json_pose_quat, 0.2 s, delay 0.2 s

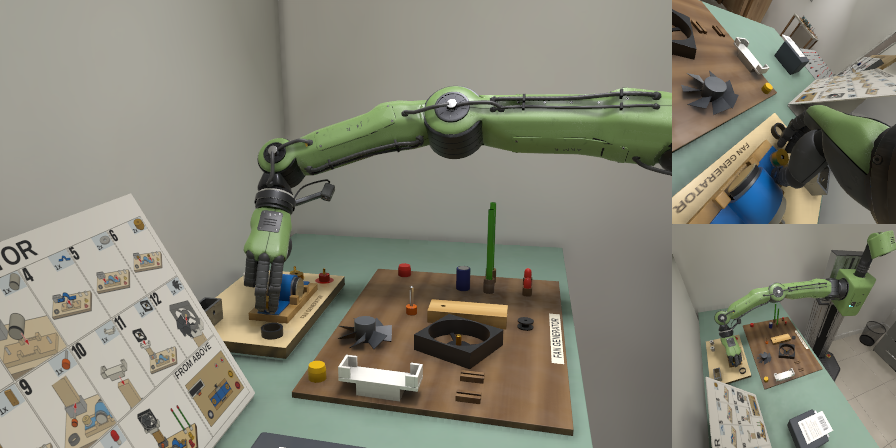R 342 -729 57, 7 -14 -99, 90 44 0, 32, tips 15 23 124, 24 70 125, 6 70 125, -10 40 66. Base. Camera 1083 -176 428, -83 -48 -27, -49 87 -3
{"arm": {"position": [0.342, -0.729, 0.057], "rotation": [0.066, 0.530, 0.845, -0.040], "gripper": 0.032, "thumb": [0.015, 0.023, 0.124], "index": [0.024, 0.070, 0.125], "middle": [0.006, 0.070, 0.125], "ring": [-0.010, 0.040, 0.066]}, "base": [0.000, 0.000, 0.000]}

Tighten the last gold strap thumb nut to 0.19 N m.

{"arm": {"position": [0.341, -0.728, 0.057], "rotation": [0.090, 0.483, 0.869, -0.049], "gripper": 0.023, "thumb": [0.015, 0.027, 0.124], "index": [0.024, 0.066, 0.125], "middle": [0.006, 0.065, 0.125], "ring": [-0.010, 0.040, 0.065]}, "base": [0.000, 0.000, 0.001]}
